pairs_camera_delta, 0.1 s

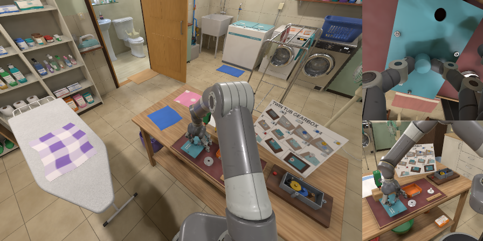R 98 145 995, 3 71 70, 92 26 -30, 20, tips 0 -23 175, 30 94 176, 0 21 177, -30 95 176. Base. Camera 1680, 0 -70 -72

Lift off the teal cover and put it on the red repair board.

position x=-3 y=+6 z=+14 rotation rx=+0.7 ry=+0.3 rz=+0.7 grip=-15 thumb thumb_x=+0 thumb_y=+28 thumb_z=-13 index index_x=+0 index_y=+0 index_z=+0 middle middle_x=+0 middle_y=-41 middle_z=-22 ring ring_x=+0 ring_y=+0 ring_z=+0 | base forward=+0 left=+0 turn_left=+0.0
